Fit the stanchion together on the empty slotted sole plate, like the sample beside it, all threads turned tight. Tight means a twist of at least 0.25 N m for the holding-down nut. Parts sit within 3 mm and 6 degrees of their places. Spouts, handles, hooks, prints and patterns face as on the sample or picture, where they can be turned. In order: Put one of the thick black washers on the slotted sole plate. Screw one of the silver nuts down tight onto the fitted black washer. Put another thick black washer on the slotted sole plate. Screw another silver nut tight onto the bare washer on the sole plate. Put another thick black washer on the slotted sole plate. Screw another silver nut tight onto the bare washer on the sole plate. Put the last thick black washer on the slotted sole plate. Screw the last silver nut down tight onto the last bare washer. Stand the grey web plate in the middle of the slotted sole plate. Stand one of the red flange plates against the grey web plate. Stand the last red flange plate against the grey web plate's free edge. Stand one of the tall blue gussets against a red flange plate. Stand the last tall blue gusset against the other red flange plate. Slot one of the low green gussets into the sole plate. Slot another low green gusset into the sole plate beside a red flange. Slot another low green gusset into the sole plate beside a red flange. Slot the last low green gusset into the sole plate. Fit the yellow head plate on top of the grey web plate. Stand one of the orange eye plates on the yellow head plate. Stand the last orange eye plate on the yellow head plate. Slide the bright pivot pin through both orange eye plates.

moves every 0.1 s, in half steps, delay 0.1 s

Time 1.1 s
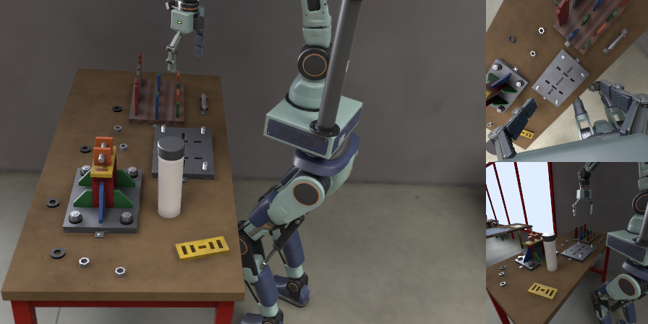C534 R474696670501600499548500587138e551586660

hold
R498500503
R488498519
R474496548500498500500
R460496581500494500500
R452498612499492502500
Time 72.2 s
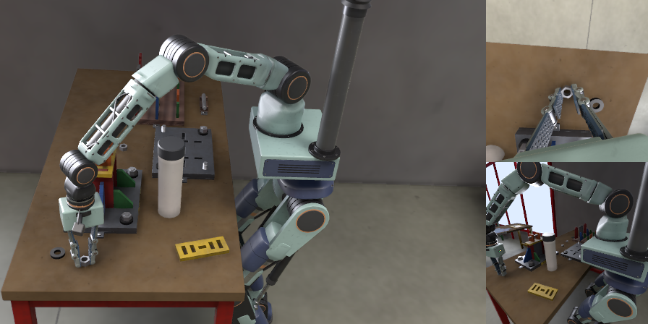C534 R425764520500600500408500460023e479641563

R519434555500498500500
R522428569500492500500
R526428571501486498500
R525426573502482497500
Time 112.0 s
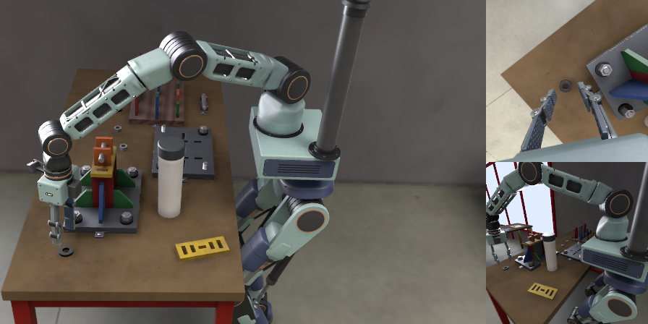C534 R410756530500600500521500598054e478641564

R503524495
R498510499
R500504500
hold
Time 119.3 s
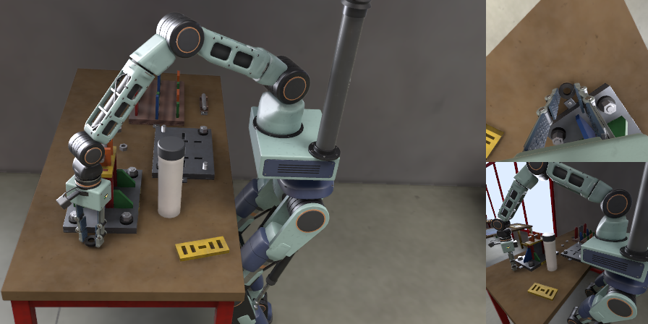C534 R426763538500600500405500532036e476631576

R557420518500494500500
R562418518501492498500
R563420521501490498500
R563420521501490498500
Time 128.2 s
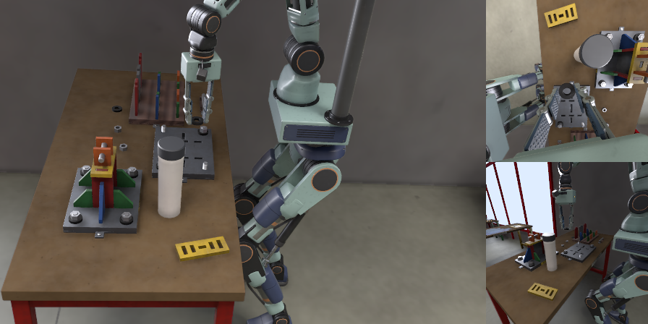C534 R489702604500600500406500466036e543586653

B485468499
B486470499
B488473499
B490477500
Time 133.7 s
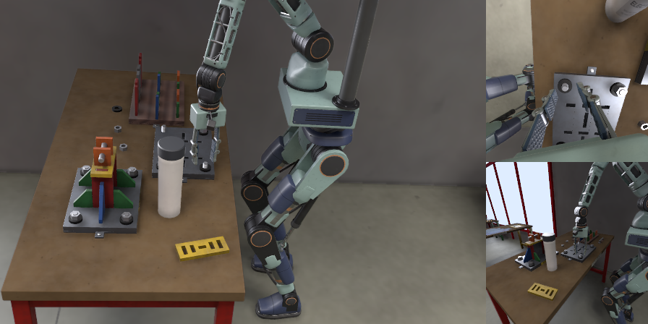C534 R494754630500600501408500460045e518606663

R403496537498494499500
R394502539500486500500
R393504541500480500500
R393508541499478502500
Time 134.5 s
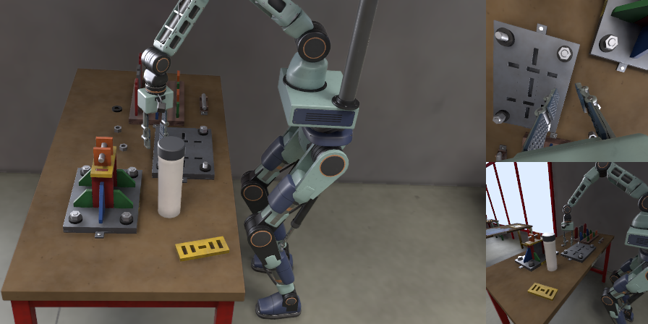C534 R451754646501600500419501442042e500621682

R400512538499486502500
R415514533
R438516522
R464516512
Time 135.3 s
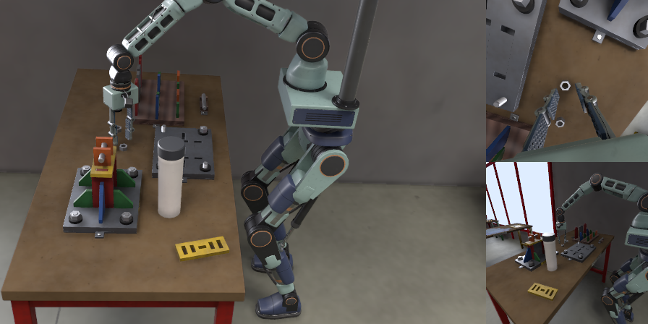C534 R425759655500600500426500433042e489639688

hold
hold
R504506498501486498500
R507510497501470498500
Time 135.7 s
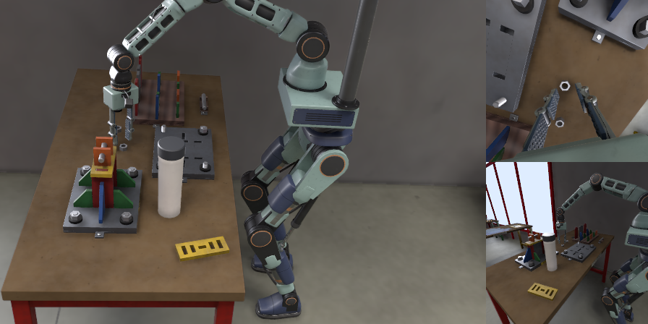C534 R425759655500600500426500432042e489639688

R507512497500464500500
R507512497500466500500
R505524496500478500500
R503534499
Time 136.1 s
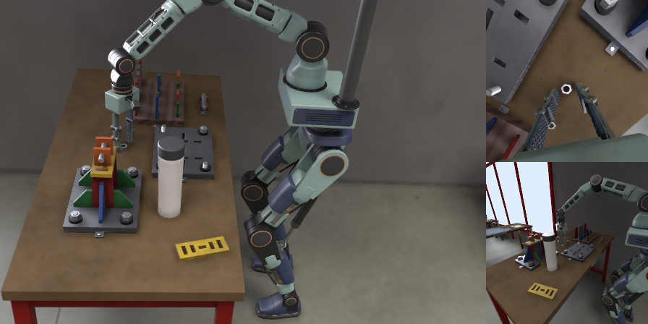C534 R426762654500600500445500416042e489640689

R500528500
R498512499
hold
hold
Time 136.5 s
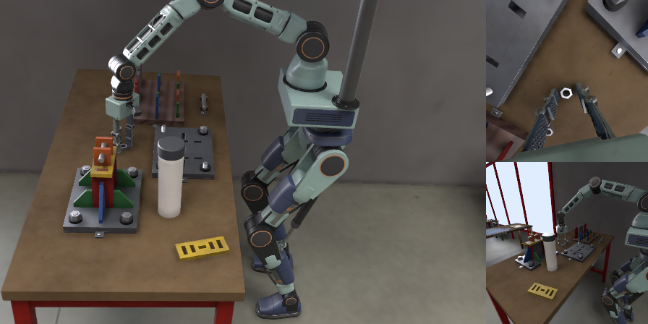C534 R426767654500600500446500416042e487644688

R502500501500500500472
hold
hold
hold
hold
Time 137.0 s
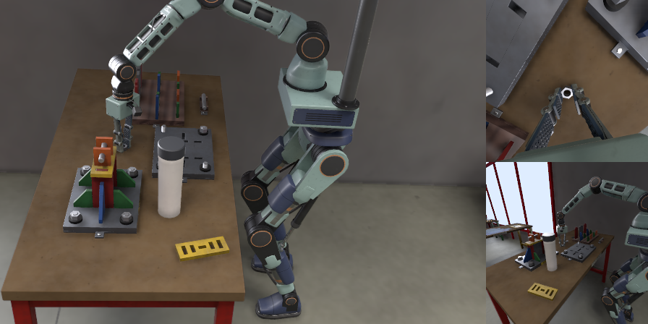C534 R426767654500600500446500416023e488643688

hold
hold
hold
hold
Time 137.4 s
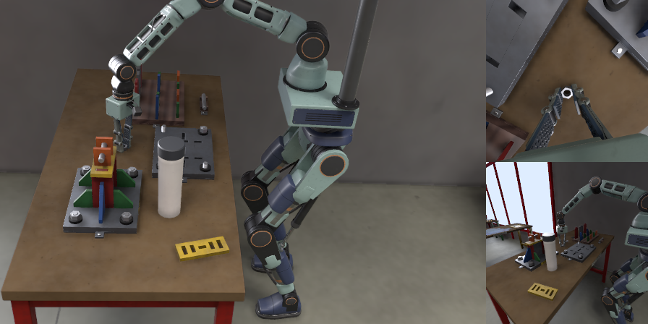C534 R426767654500600500446500416023e488643688

hold
R507486497
R516472494500498500500
R541464484500490500500
R568466475500482500500
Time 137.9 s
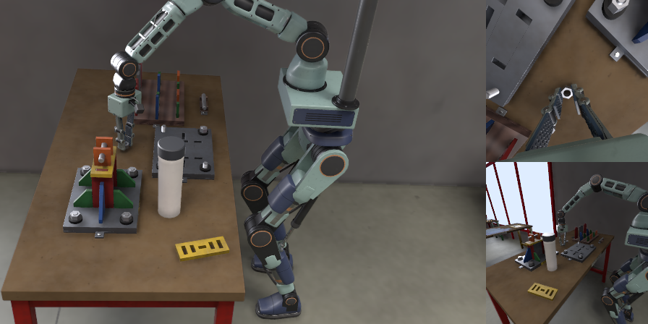C534 R429763653500600500448500415023e489640689

R583468470500476500500
R590470467501470498500
R594474465499464497500
R595478463499462497500
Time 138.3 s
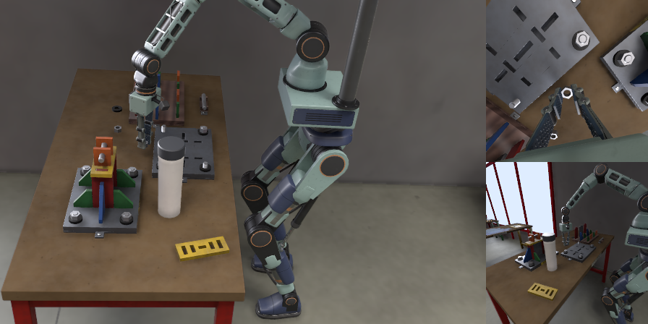C534 R447756647499600500466500406023e496627688

R595482466501460498500
R592486464501458498500
R594488465499456497500
R596490464499458497500
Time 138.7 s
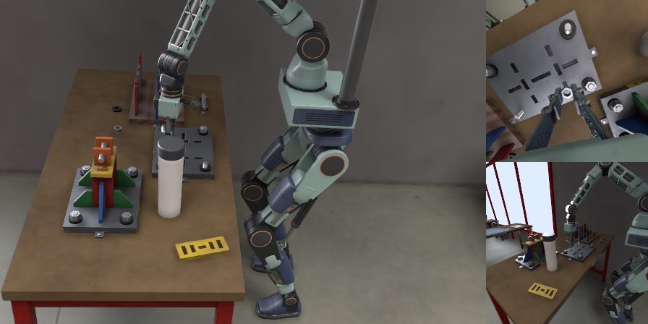C534 R468752639500600500496500400023e503617685

R596494464501460498500
R595496463501462498500
R582498469501470498500
R566502475499478497500
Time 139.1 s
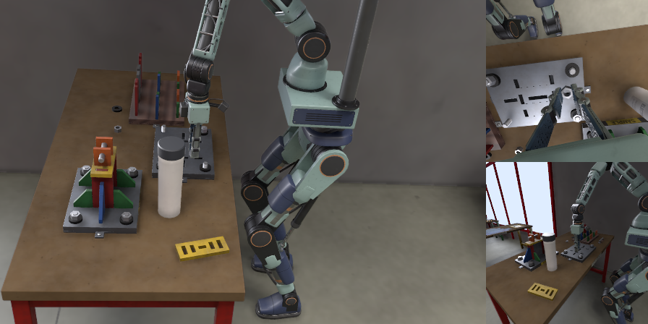C534 R489751632500600501525501403023e508611680

R541508484499486497500
R519512493
R506508499
R503504499500500500500
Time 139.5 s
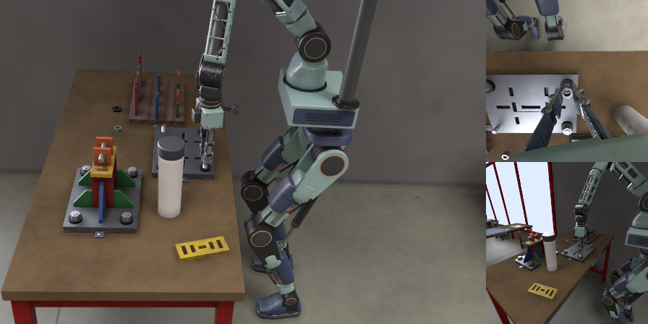C534 R496752629501600501533500406023e510610676

R500500500
hold
hold
hold
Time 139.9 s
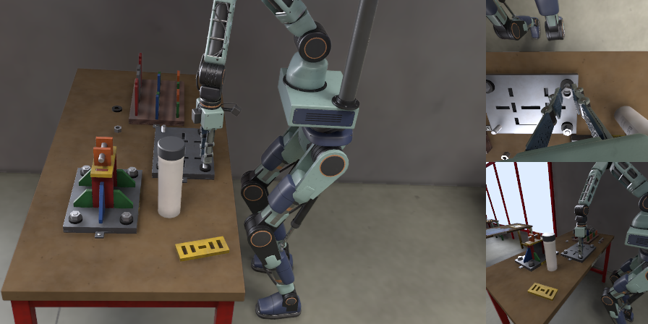C534 R496753629501600501533500406023e510610676

R500504500
R500510500
R500512500
R500512500
R500516500
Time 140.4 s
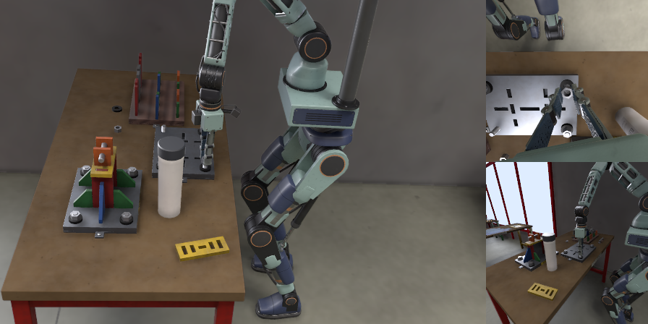C534 R496754629501600501533500406023e509611675

R500518500
R500512500
hold
hold
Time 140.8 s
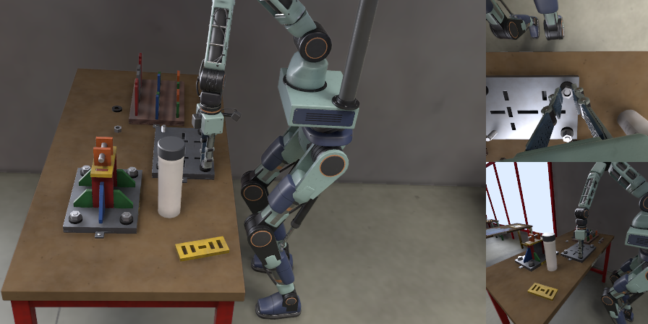C534 R497757629501600500533500406023e508612673

R498502499500546500500
R498502499500590500500
R498502499500608500500
R498502499500612500500
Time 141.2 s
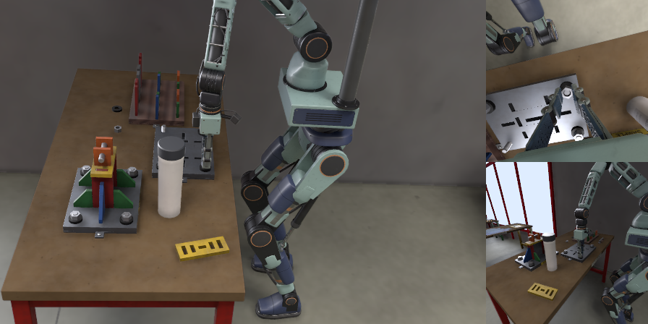C534 R497757629501600500502500400023e510611671

R497502501500612500500
R499502502500610500500
R499502502500612500500
R499502502500612500500
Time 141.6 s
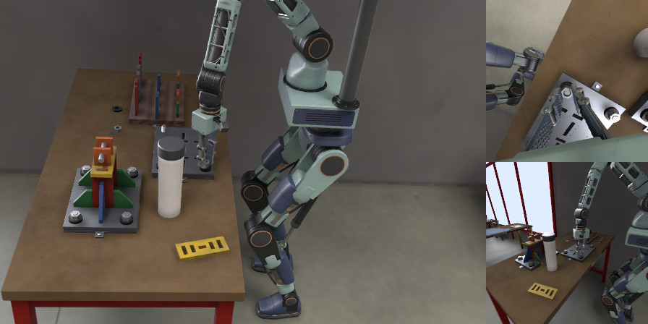C534 R496757629501600500428501430023e514609664

R500502500500610500500
R502502501500610500500
R502502501500612500500
R502502501500612500500
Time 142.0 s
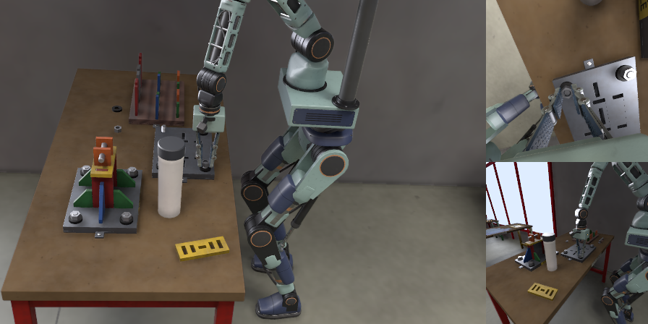C534 R496757629501600500400501506023e519608657

R502502501500610500500
R502502501500608500500e525500464
R504502500500610500500
R504502500500608500500
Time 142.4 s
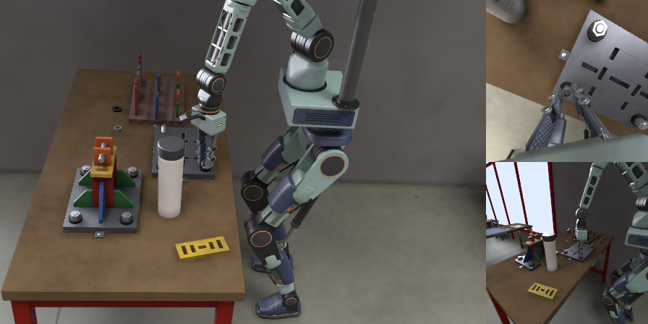C534 R496757629501600500437501578023e524607650

R504502500500610500500
R506502499500610500500
R506502499500610500500
R504502498500608500500
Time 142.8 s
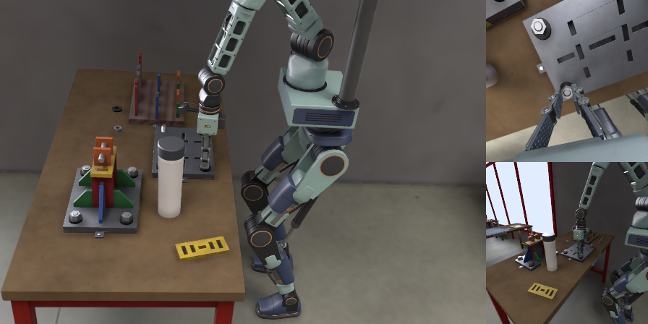C534 R496758629501600500514500599023e529608644

R505502496500608500500
R505502496500608500500
R505502496500608500500
R505502496498608499500
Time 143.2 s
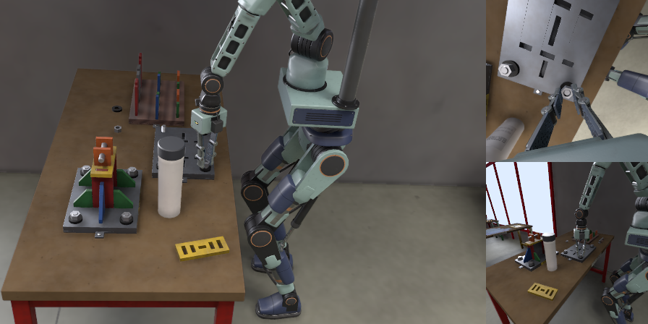C534 R496758630500600500582500557023e535609637

R505502496498608499500
R505502496501610498500
R503502495501610498500
R503502495498602499500
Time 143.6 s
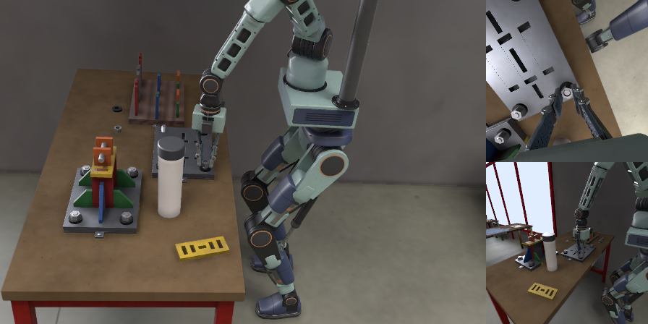C534 R496758630500600500598500478023e541612630

R503502495498562499500
hold
hold
hold
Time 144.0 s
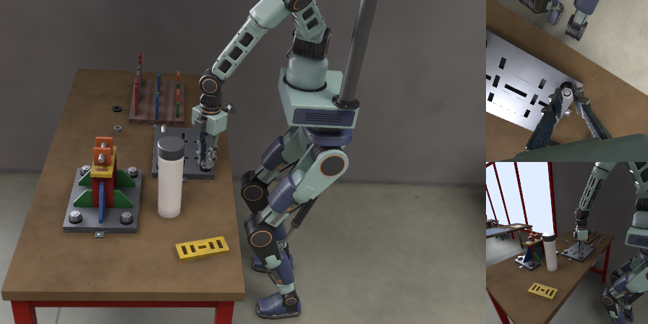C534 R496758630500600500576500435023e544614626

R503502495498498499521
hold
hold
hold
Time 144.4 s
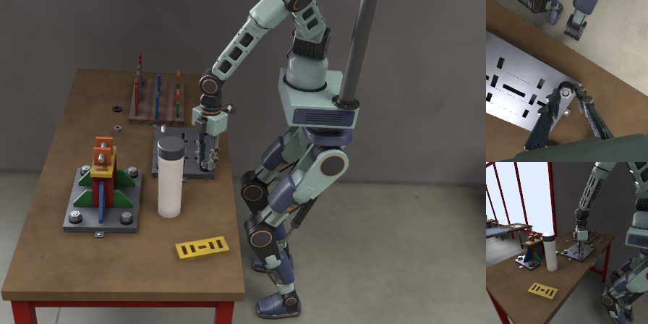C534 R496758629500600500576500435039e544614626

R499500502500500500500
hold
R500500500500476500500
R500500500500432500500
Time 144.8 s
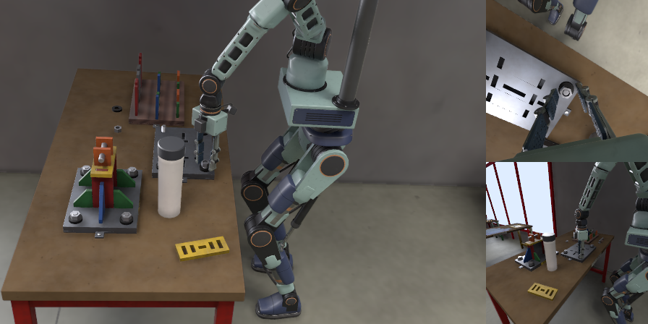C534 R496758629500600500577500437044e544614626

R500500500500402500500
R500498500500394500500
R500498500500394500500
R500500500500392500500
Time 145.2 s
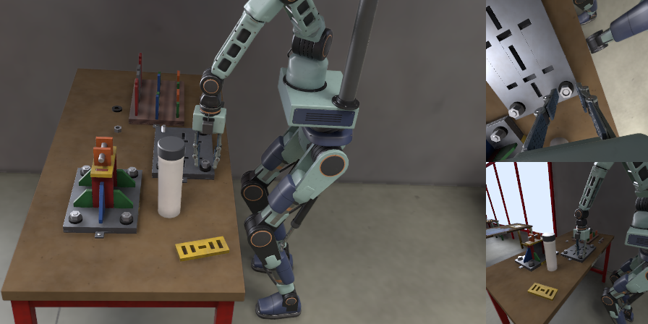C534 R496758629501600500600499502044e539611631

R500500500500394500500
R500500500500394500500
R499500502500392500500
R499500502498392499500
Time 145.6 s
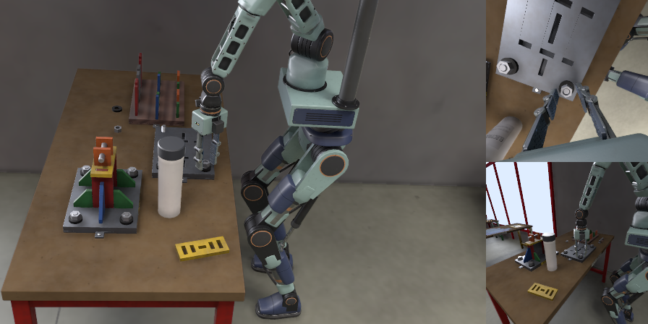C534 R496758629500600500568499573044e534609638

R500500500498392499500
R500500500500394500500
R500498500500394500500
R500498500500394500500
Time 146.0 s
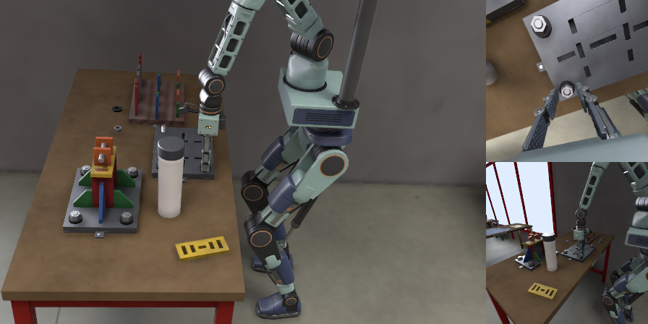C534 R496758629501600500494500600044e528608645

R499500502500392500500
R500502500500394500500
R500500500500394500500
R500500500500394500500
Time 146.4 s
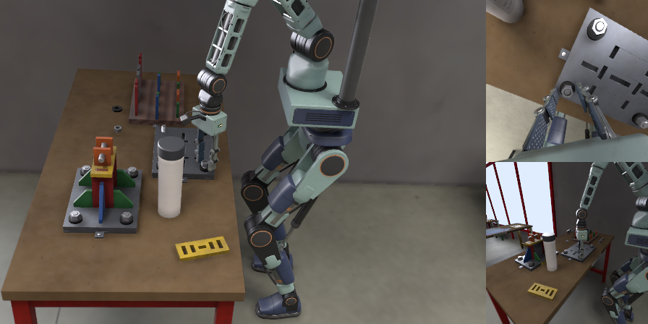C534 R496758629501600500424501565044e524607651

R500500500500394500500e482502524
R499500502500392500500
R499500502500394500500
R500500500500396500500
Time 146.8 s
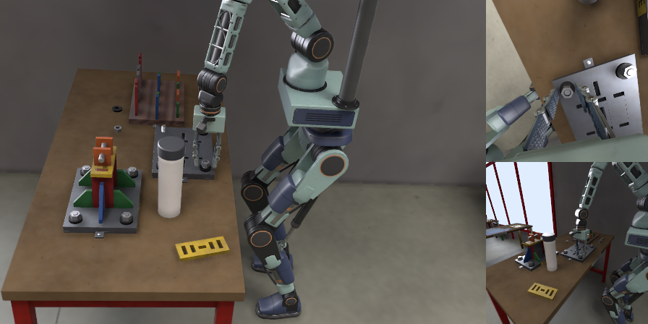C534 R496758629501600500401501489044e519608657

R500500500500392500500
R500500500500394500500
R500500500500394500500
R500500500500394500500
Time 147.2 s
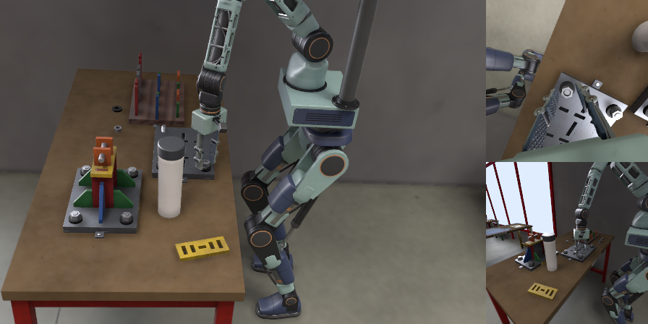C534 R496758629501600500439501421044e515609663

R499500502500418500500
R500500500500462500500
hold
R500500500500500500500
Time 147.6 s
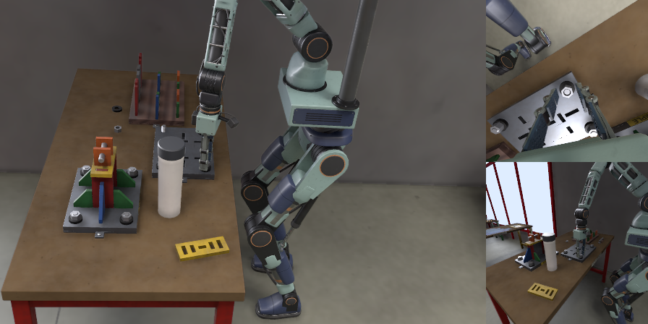C534 R496758629500600500482500402044e511611669

R500500500500500500469
R500500500
hold
hold
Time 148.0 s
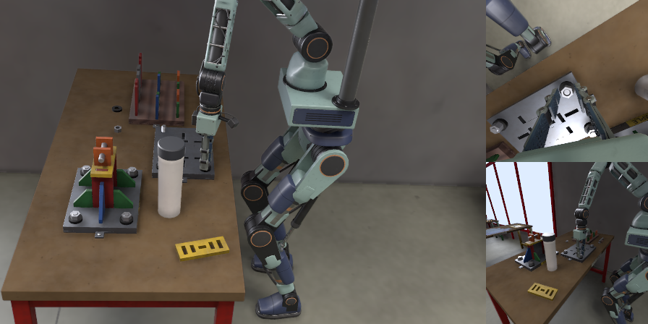C534 R496758629500600500483500402031e511611669

hold
hold
hold
hold
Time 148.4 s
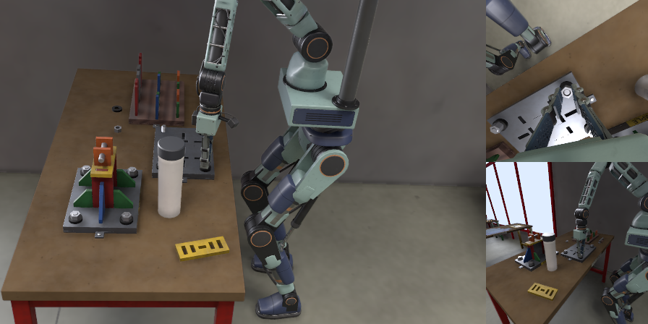C534 R496758629500600500482500402023e511611669

R500500500500524500500
R500500500500568500500
R500500500500598500500e524490466
R500500500500608500500
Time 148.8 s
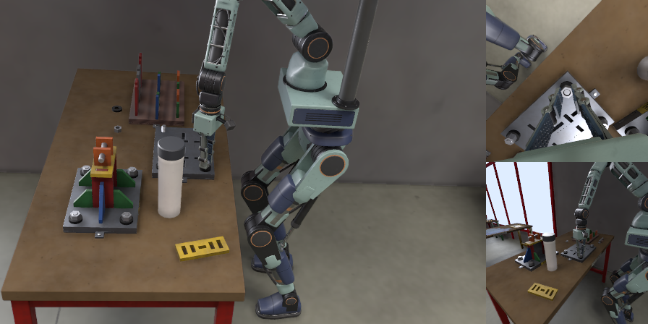C534 R496758629501600500451501413023e512610667

R500500500500608500500
R500500500500608500500
R500500500500606500500
R501500498500608500500
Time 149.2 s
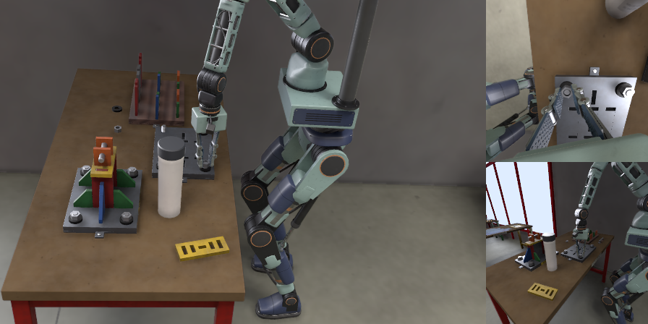C534 R496758629501600501403501475023e517608659

R501500498500608500500
R503500499500608500500
R503500499500608500500
R503500499500606500500
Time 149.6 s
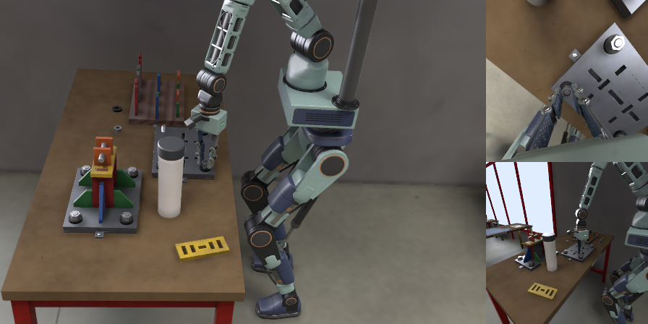C534 R496758629501600500415501553023e522607653

R503500499500608500500
R503500499500608500500
R503500499500606500500
R503500499500608500500
